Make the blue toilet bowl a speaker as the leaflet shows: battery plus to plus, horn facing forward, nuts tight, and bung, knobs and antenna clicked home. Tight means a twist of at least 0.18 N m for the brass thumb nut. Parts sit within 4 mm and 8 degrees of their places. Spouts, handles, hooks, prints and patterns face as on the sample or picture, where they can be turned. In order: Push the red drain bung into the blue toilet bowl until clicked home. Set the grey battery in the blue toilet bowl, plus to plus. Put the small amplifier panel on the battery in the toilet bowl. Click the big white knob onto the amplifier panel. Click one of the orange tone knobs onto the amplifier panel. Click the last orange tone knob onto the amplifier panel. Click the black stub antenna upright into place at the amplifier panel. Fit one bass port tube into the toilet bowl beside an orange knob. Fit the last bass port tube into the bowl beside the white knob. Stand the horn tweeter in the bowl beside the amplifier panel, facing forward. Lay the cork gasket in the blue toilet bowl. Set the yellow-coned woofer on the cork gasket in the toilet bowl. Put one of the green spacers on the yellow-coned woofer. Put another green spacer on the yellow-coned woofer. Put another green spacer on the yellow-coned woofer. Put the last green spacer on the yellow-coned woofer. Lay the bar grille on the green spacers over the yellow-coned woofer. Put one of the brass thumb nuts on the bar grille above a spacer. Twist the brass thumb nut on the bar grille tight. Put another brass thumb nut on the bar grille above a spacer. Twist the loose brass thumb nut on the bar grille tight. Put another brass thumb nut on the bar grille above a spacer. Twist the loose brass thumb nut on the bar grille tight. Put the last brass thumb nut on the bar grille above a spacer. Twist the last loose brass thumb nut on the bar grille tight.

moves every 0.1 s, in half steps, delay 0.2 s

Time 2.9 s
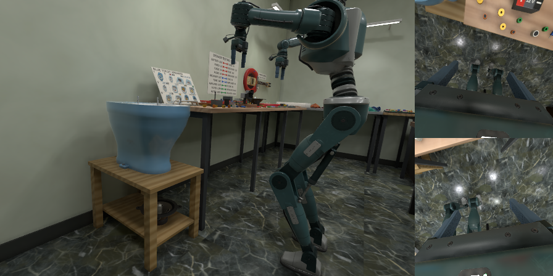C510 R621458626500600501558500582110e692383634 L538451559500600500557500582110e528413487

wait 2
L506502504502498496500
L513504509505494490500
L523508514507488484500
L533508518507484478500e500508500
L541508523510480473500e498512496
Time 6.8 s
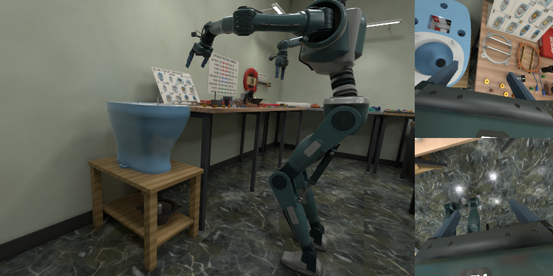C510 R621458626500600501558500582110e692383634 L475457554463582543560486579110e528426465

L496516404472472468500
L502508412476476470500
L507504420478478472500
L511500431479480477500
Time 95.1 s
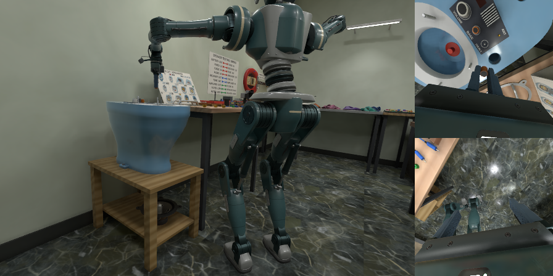C510 R619458618500600501594500533110e682382583 L415487567500600500486500599016e442428498

L492540497500500500500
L500536500e500502506
L500532500
L502520502
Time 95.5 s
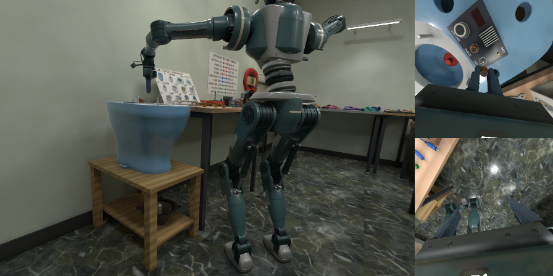C510 R619458618500600501594500533110e682382583 L409497566500600500485500599016e442430500

L502508500
hold
hold
hold
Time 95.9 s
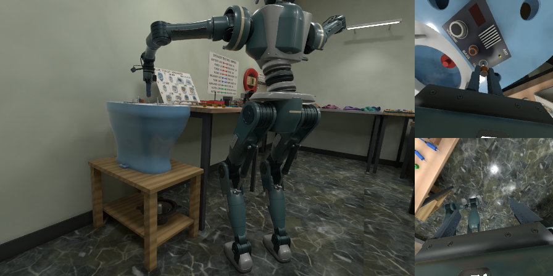C510 R619458618500600501594500533110e682382583 L409499566499600500485499599016e442431500

L500500500
hold
L500506498
L500518498
L500528498
L500528498
L500524498
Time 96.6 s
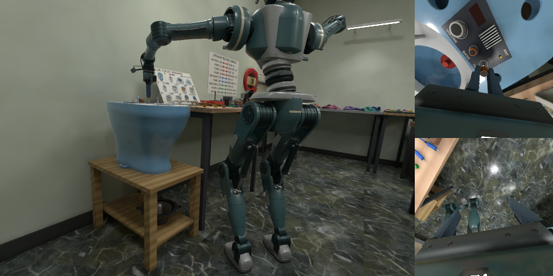C510 R619458618500600501594500533110e682382583 L409502566499600501485499599016e442431501

L500520500
L500520500
L500520500
L500520500
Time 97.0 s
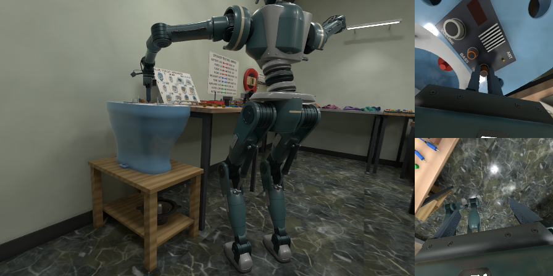C510 R619458618500600501594500533110e682382583 L409507566500600500485499599016e443433501

L500528500
L500532498498500498500
hold
L500526498
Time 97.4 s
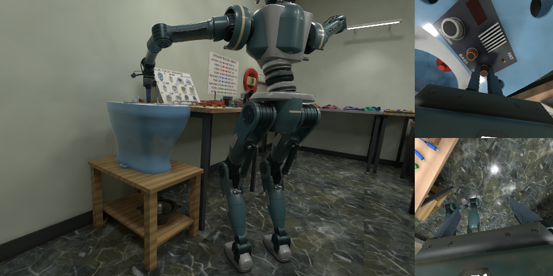C510 R620458618500600501594500533110e682382583 L409507566499600501485499599016e443433502

L500514498
L500508500
hold
L500506500
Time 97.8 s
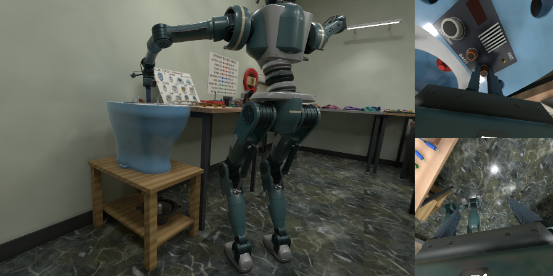C510 R619458618500600501594500533110e682382583 L409507566500600500485500599016e443433502

hold
hold
L500504500500500500511
L500500500
hold
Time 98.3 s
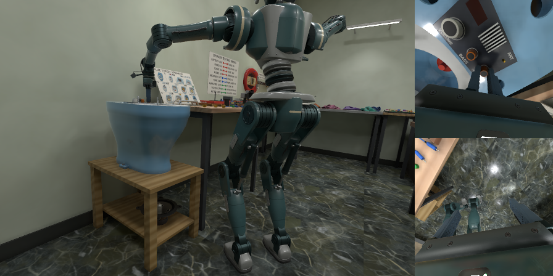C510 R619458618500600501594500533110e682382583 L409507566499600500485499599020e443433501

hold
hold
hold
hold
hold
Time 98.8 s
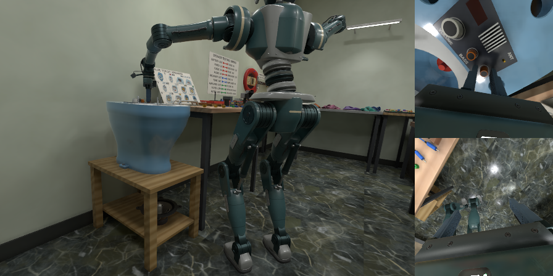C510 R619458618500600501594500533110e682382583 L409507566500600500485500599027e443433501

L500482500
L500462500
L500436502
L504418504500500500508
L509406515
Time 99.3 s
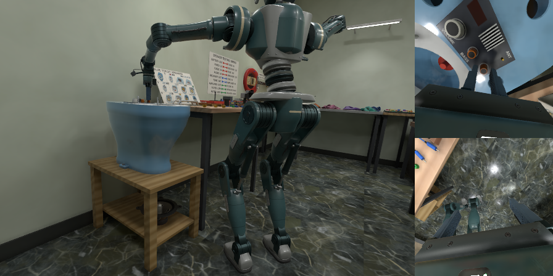C510 R619458618500600501594500533110e682382583 L409502566500600500485500599027e442431500

L516404525
L527410542498498500500
L537424555
L548444569e500496556
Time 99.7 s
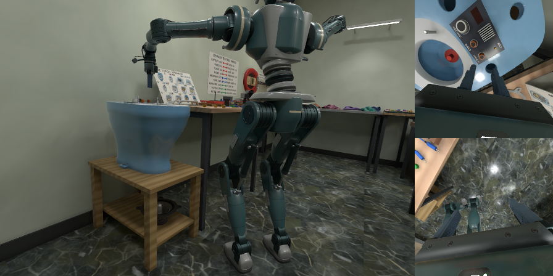C510 R619458618500600501594500533110e682382583 L412481570499600501485499599035e442428502

L555460578
L559476584
L559488584
L557496582
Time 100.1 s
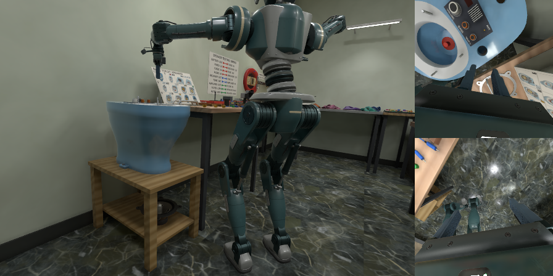C510 R619458618500600501594500533110e682383583 L423470585499600500484500599035e443428516

L551500576
L540502559500498500500
L527500540
L515500519
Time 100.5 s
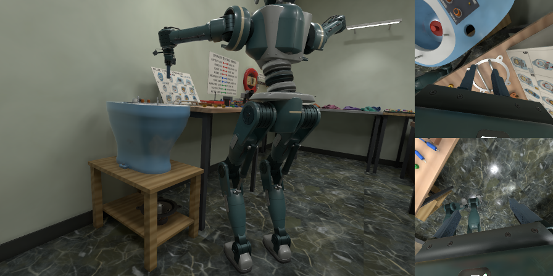C510 R619458618500600501594500533110e682383583 L435469603500600499484501599035e447429531

hold
hold
B501499499
B503498493
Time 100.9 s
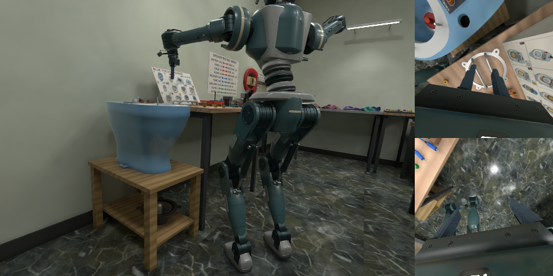C510 R619458618500600501594500533110e682383583 L437469605500600500483500599035e447429533

B506495481
B511491467
B516487455
B519484444
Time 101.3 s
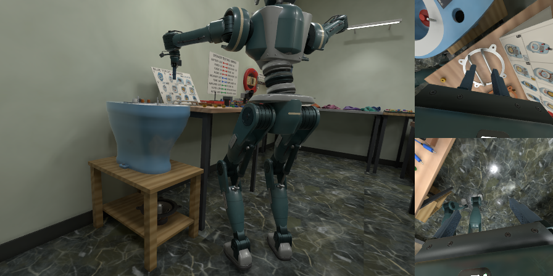C510 R626458618500600501596499528110e687383580 L443469616500600500488500599035e450429543

B522481435
B524479429
B525479426
B524479425
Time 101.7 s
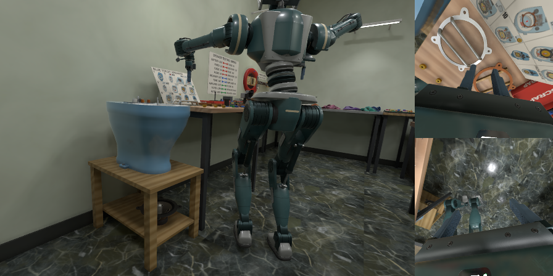C510 R650458619500600501600500509110e702383569 L470469650500600500507500600035e463429578

B524479426
B523480431
B521482438
B518484447
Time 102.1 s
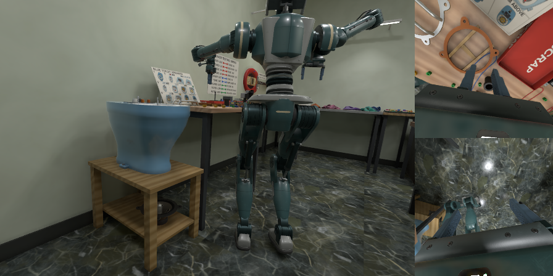C510 R680458612500600500599500485110e718383553 L513469686499600500531501595035e486429614

B514488458
B510492470
B505496484
L498500500
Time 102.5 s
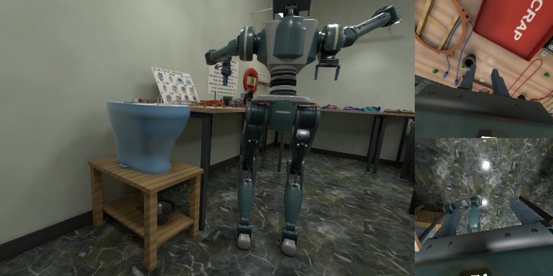C510 R693458607500600500597500474110e725383542 L536469698499600500541501591035e504429633

hold
hold
hold
hold
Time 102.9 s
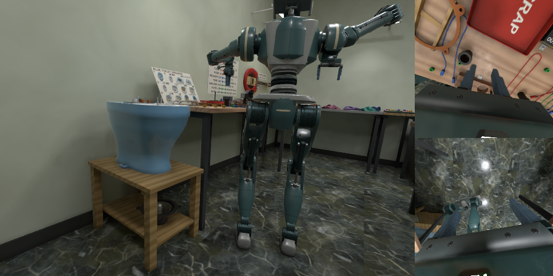C510 R694458606500600500596500474110e725383541 L537469699500600500542500591035e504429634

L508490501
L522480499
L550480499500498500500
L574486497500496500500
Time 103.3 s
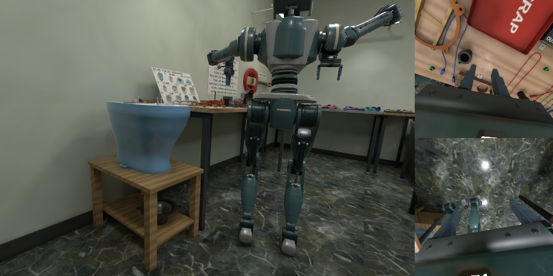C510 R694458606501600500596500474110e725383541 L539467699500600500542500591035e506429634

L588492498
L588496498500498500500
L576498499500496500500
L564500498
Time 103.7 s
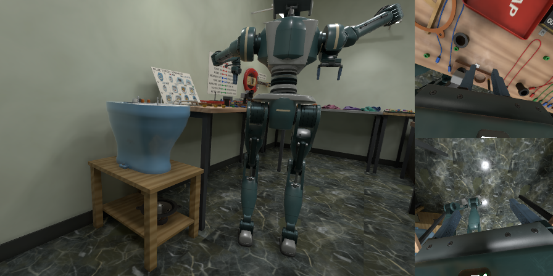C510 R694458606501600500596500474110e725383541 L557465699500600500540500592035e515429640

L570502499500498500500
L580506497500498500500e551496517
L590512498500496500500
L588518498
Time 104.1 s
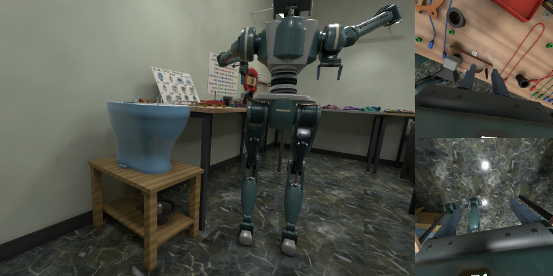C510 R694458606501600500596500474110e725383541 L575466698499600500538500593035e525429643

L566528498
L538538498500498498500
L514540499
L504536500
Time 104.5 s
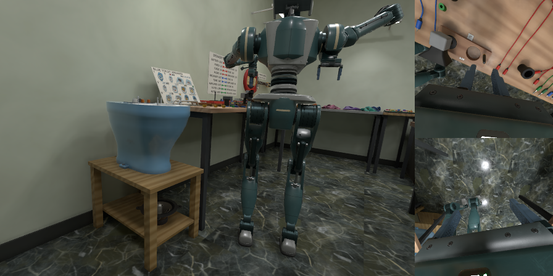C510 R694458606500600500596500474110e725383541 L587471698500600500536501593035e536431645

L500532500
L500530500
L500518500
hold
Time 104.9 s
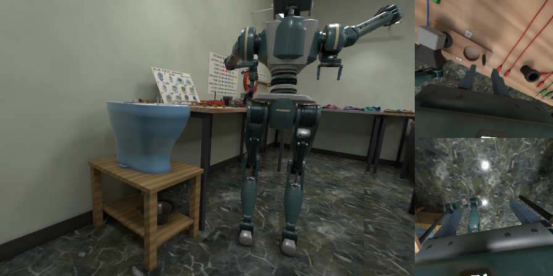C510 R694458606500600500596500474110e725383541 L587479698500600500536500593035e536435645

L500500500
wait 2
L498518500
L498538502502500502488
L498554502
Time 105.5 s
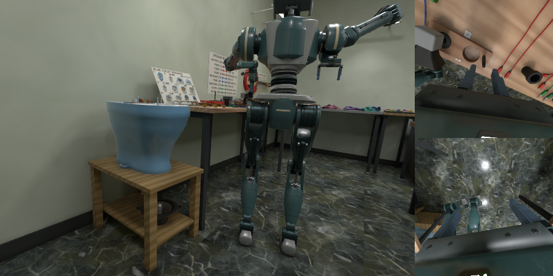C510 R694458606500600500596500474110e725383541 L587480698500600500536500593035e536436645

L500558500500500500500
L500560500e500520494
L500558500
L500546500
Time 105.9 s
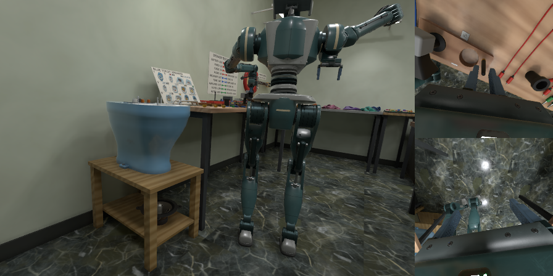C510 R694458606500600500596500474110e725383541 L587491698500600500536500593023e536441644

L500532500
L500516500
L500506500
hold
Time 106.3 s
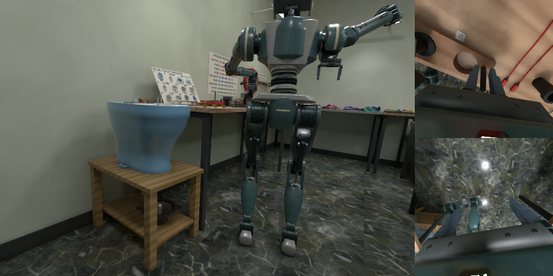C510 R694458606500600500596500474110e725383541 L587500698499600500536500593023e537444643

L500500500500500500477
hold
hold
hold
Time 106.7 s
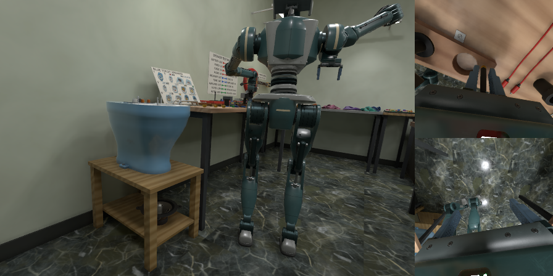C510 R694458606500600500596500474110e725383541 L587501698499600500536500593014e537444643

hold
hold
L500484500
L498466500500504500500
L484450499500514500500
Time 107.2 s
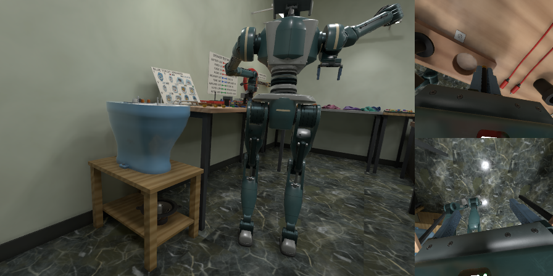C510 R694458606500600500596500474110e725383541 L587500698499600500536500593011e537443643

L464448498500524500500
L442454496500530500500
L424468493500534500500
L418482491498534500500e431486481
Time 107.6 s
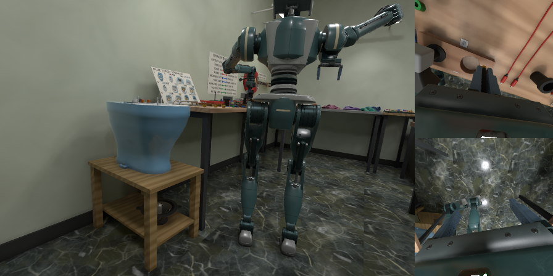C510 R694458606500600500596500474110e725383541 L578488697500600501553500585011e529439643

L424492493498530500500e439488480
L442496496500522500500e455492483
L458500495500516500500
L478500497
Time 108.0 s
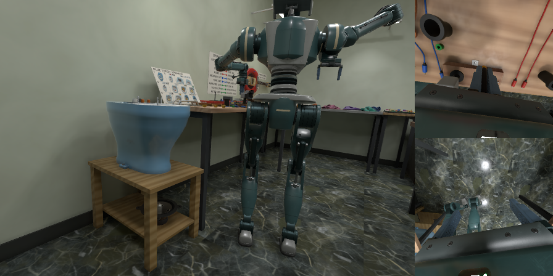C510 R694458606500600500596500474110e725383541 L564486696500600501568500573011e516437639

hold
hold
B499500501
B497502508
L500500500500502500500 B494504521
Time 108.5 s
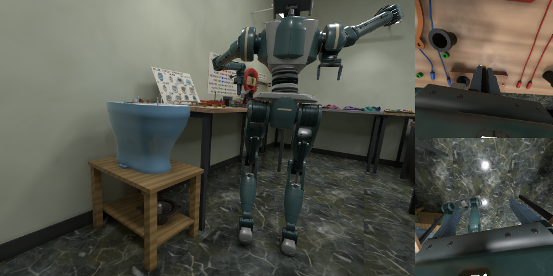C510 R694458606500600500596500474110e725383541 L561486696500600500570500571011e514437638

B490507536
B485510550
B482512560
B480513567
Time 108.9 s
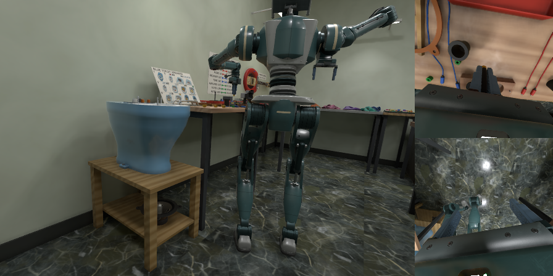C510 R684458612500600500599500483110e721383551 L543486688500600500564500577011e502437626

B478513572
B478513572
B479513570
B481512563
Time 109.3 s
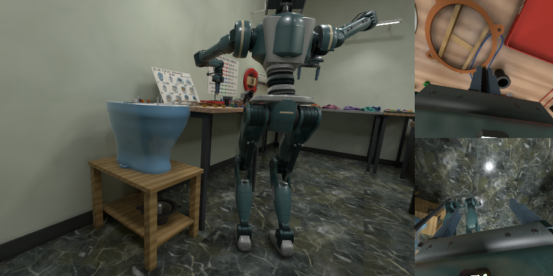C510 R659458620500600500600500504110e709382568 L506486665500600500546500589011e479437596

B484510554
B488508542
B492506528
B496503513
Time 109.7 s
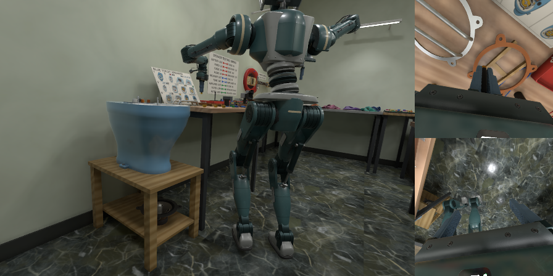C510 R639458623500600501598499521110e697382580 L480486642500600501531499595011e465437569

hold
hold
hold
hold
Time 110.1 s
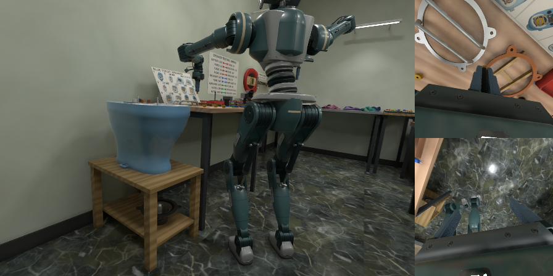C510 R637458624500600500597500523110e695383582 L478486639500600500529500596011e464437565

L490488493500498500500
L481478483500496500500
L458478463500492500500
L435486446500490500500
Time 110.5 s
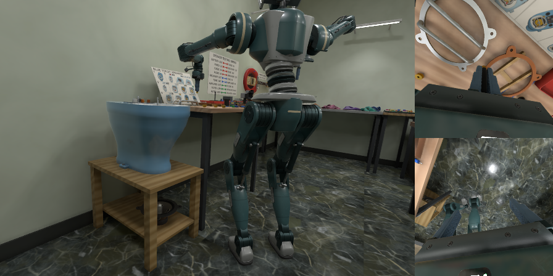C510 R637458624500600501597500523110e695383582 L476484637499600500527500596011e462436564

L422492435500488500500
L416494430500488500500
L414496430498486500500
L416498430498486500500
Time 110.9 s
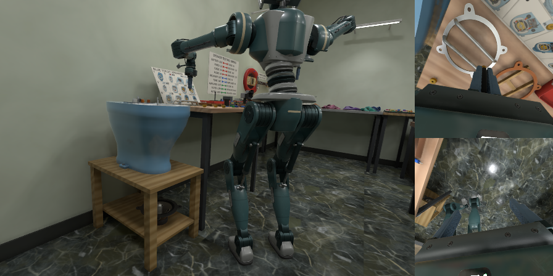C510 R637458623500600501597500523110e695383582 L460482624499600501519499598011e454434549

L416500430500488500500
L417500428500488500500
L417500428500488500500
L416500430500488500500
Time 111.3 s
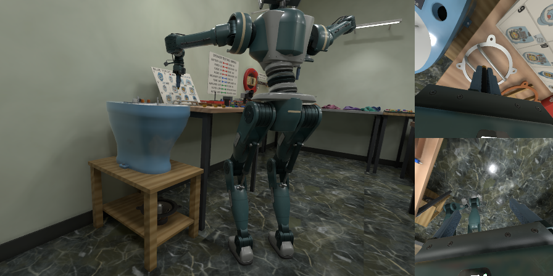C510 R637458623500600501597500523110e695383582 L442481609500600500509500600011e450431534

L416502430500486500500
L415502428500486500500
L416502430500486500500
L416504430498486502500
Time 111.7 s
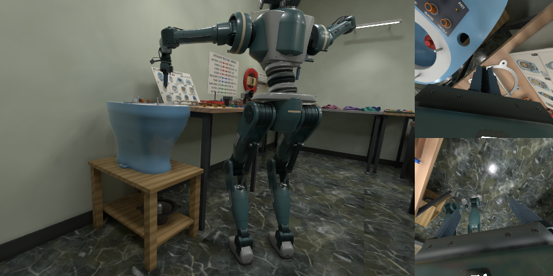C510 R637458623500600501597500523110e695383582 L423482593500600501500499600011e448428523

L416508430500486502500
L420516433500488500500
L437526448500490500500
L458536465500492500500
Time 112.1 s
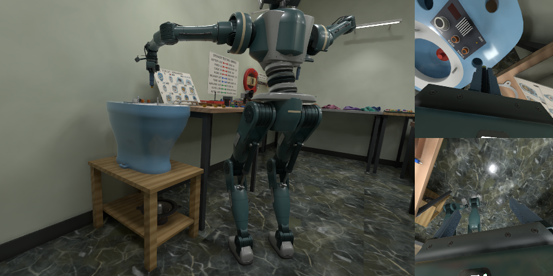C510 R637458623500600501597500523110e695383582 L405483578500600500489500599011e448426517

L479540483
L494538494498498502500
L500534500
L502532500500500500500
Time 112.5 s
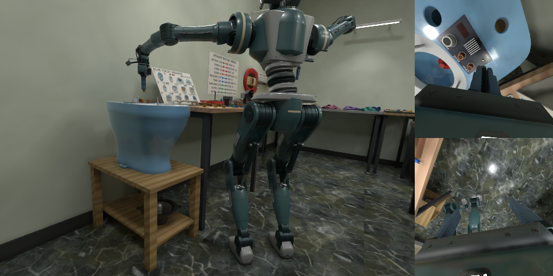C510 R637458623500600501597500523110e695383582 L400491573499600500486500599011e448427517

L502520500
hold
hold
hold
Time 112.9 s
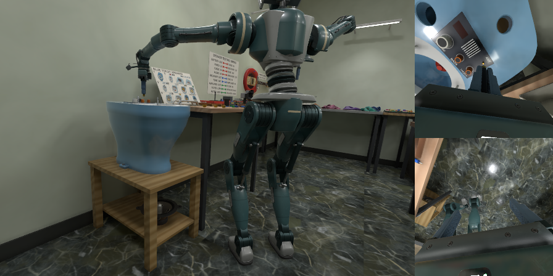C510 R637458623500600501597500523110e695383582 L400496574499600500486500599011e448428518

hold
L502512500502500500500
L504524498
L504528498502500500500e500498498
L502526500e502498500
L500522500
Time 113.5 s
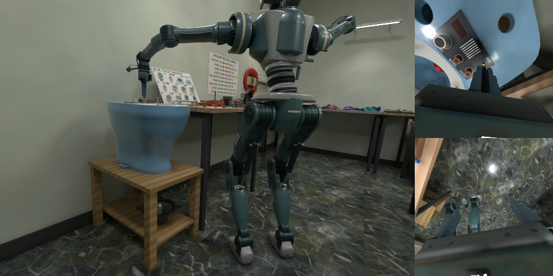C510 R637458623500600501597500523110e695382582 L400500573499600501486499599011e448428517

L500520500
L500520500
L500528500
L500536500
